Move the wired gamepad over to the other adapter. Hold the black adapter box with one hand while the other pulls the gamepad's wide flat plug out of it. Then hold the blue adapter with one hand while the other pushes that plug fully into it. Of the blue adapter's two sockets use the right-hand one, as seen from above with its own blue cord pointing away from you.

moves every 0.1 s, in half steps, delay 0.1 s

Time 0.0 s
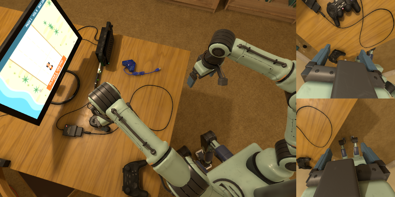C569 R556671339500600500587500549094e621628304 L473667293500600500587500549094e526630244

hold
R500496500 L500496500
R500482500e499482498 L500482500e500482500
R500464500e500464497 L500464500e501464502
R500446500e499448498 L500446500e501448502
R498434501e496444498 L500434503e499446506
R498434501e496444498 L498432501e499446506
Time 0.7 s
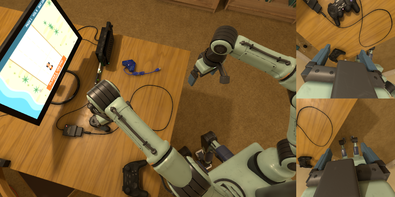C569 R556666339500600500587500549094e621623304 L473663293500600500587500549094e526626244

R498434501e497442500 L498434501e499444506
R500440500e500442500 L500440500e501440502
R500442500e501442502 L501442502e500440500
R500444500e502440503 L500444500e502438499
R500448500e505438503 L500448500e502436496
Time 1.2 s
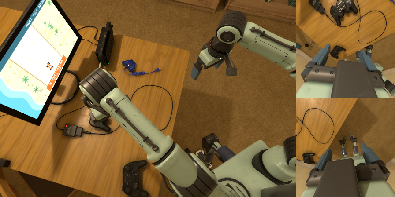C569 R556653339500600500587500549094e620612304 L473650293500600500587500549094e526615245

R500460500e508440504 L499462498e504436492
hold
R500494500
R502500499
hold
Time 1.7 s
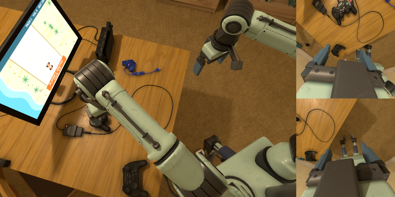C569 R556646339500600500587500549094e621602305 L473643293500600500587500549094e526604244

hold
hold
R503500500 L501502504
R521500504 L502512519504502502500
R547500511 L503528539509504505500
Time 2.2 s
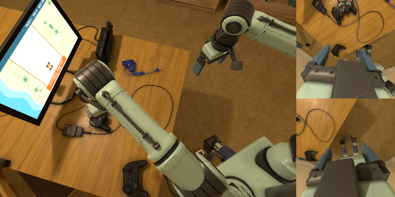C569 R556646339500600500587500549094e621602305 L473643293500600500587500549094e526604244

R585498520 L503550572516506508500
R612498526 L504568596521508511500
R624498527 L504578612526510513500
R617500525 L506582617528510513500
R597500520 L505584619530510515500
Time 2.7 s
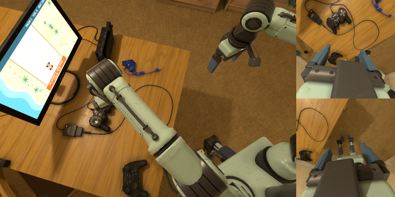C569 R572646342500600500587500549094e635597304 L473653306495599510589500546094e527605246

R574500516 L506584620531510514500
R546500510 L506584620530512512500
L506582620530512512500
L505582619530512512500
L505582619530510512500
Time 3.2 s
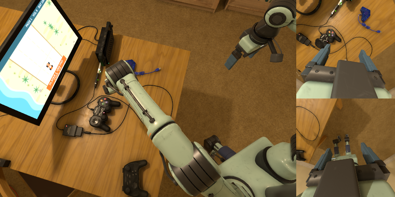C569 R586646345500600500587500549094e646595301 L474669330488594530592500539094e525608252

L506582620531510511500
L507582619531510511500
L507582619531510511500
L506582617531510511500
L505582619530510509500
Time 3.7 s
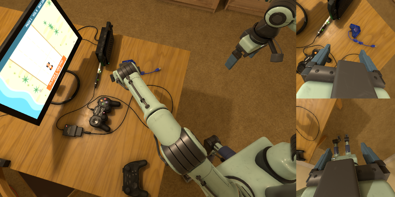C569 R587646346500600500587500549094e646595301 L475686354484585550595500532094e521618262

L505580616530510509500
L506574610529510508500
L504568599526508507500
L504554579522506505500
L503540559517504505500
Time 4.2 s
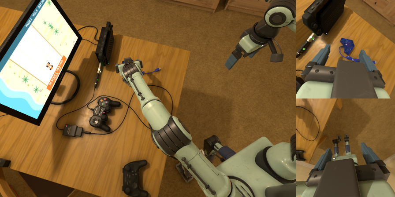C569 R586646346500600500587500549094e646595301 L477702377483573567597500525094e518635274

L502522534
hold
hold
L498502501
hold
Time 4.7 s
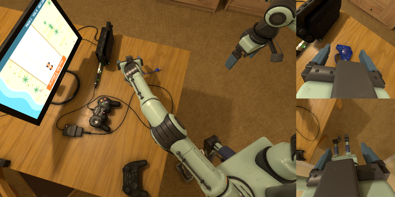C569 R586646345500600500587500549094e646595301 L477707385483567572597500523094e517644278

hold
L500500500
L500510503501502502492
L499528508
L495548517
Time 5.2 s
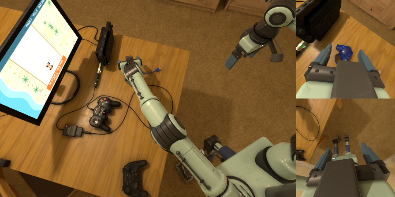C569 R587646345500600500587500549094e646595301 L477708385483567572597500523086e517644278

L493560526
L492558529
L494546525502500499500
L496528518
hold
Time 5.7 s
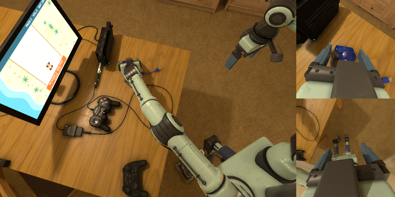C569 R586646346500600500587500549094e646595301 L476718390484567573598500522086e518656283

hold
hold
L500498500500500500460
L500500500500500500460
L500500500500500500460
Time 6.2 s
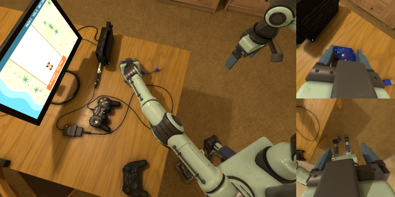C569 R586646345500600500587500549094e646595301 L476719391484567573598500522069e518659284

L500500500500500500490
L500500500500500500490
L500500500500500500490
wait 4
L500490500
L502484496500496500500
L512482483500484500500
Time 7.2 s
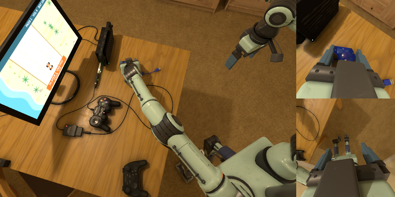C569 R586646346500600500587500549094e646595301 L476719391484567573598500522069e518659284

L523490464500468500500
L529498449500458500500
L526502439500452500500
L522500434498450501500
L522498434498448501500
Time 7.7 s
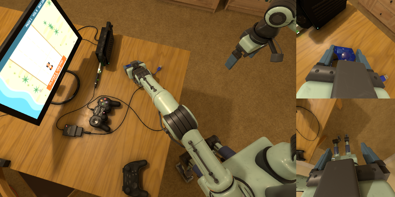C569 R587646345500600500587500549094e646595301 L481718383468567567590499543069e526642285

L522494437498446501500
L524494437500448500500
L526496439500448500500
L528496439500448500500
L531498440498448501500
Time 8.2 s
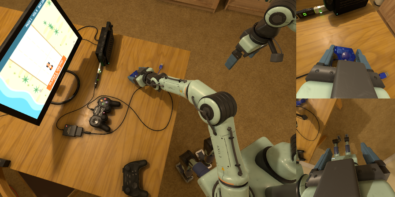C569 R586646345500600500587500549094e646595301 L485717370447567552569499572069e553633294

L534498440500450503500
L534500440500450503500
L534500437498450501500
L534502437498450501500
L537502437500450500500
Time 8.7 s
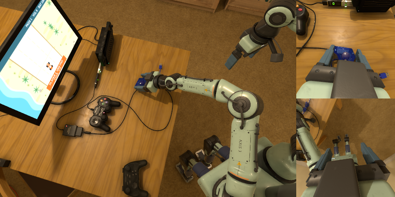C569 R586646346500600500587500549094e646595301 L492717356431567528537499593069e584642299

L537504437500450500500
L537504437500450500500
L534506440498452501500
L532506444498458501500
L525506455497464500500
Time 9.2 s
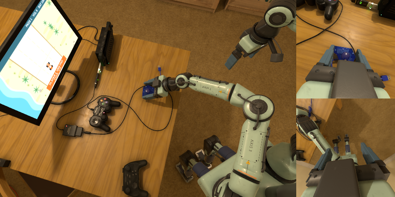C569 R586646345500600500587500549094e646595301 L499717345426567505506499600069e597651298

L521504465499474498500
L511508479499484498500
L507510489500492500521
L502510496
hold
